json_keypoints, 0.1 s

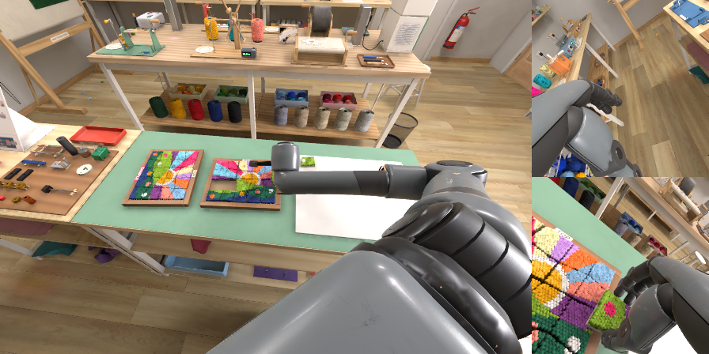R 501 -333 66, 0 -1 -100, 77 -63 0, 46, tips 17 15 124, 26 78 125, 6 76 124, -14 42 56. L 483 477 308, 0 1 -100, -39 -92 -1, 96, tips 17 13 122, 29 -106 123, 6 -107 125, -18 -107 121. Base. Head -31 50. Camera 115 -40 632, 54 -33 -77, -52 -85 0
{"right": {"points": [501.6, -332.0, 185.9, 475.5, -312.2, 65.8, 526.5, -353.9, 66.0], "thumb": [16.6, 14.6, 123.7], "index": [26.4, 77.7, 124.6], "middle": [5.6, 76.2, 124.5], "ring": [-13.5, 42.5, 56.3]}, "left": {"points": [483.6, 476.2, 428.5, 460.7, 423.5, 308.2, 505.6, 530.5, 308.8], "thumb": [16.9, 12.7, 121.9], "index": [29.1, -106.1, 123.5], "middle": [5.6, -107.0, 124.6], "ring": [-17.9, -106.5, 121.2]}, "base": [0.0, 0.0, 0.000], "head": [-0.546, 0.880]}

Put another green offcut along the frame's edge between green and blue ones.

{"right": {"points": [523.2, -292.3, 186.8, 499.5, -284.0, 66.7, 547.3, -301.2, 66.8], "thumb": [17.6, 25.4, 122.6], "index": [26.4, 72.1, 123.9], "middle": [5.6, 71.3, 123.5], "ring": [-13.4, 42.5, 56.2]}, "left": {"points": [483.8, 476.3, 428.5, 460.9, 423.6, 308.2, 505.8, 530.6, 308.7], "ring": [-18.0, -107.0, 121.0]}}
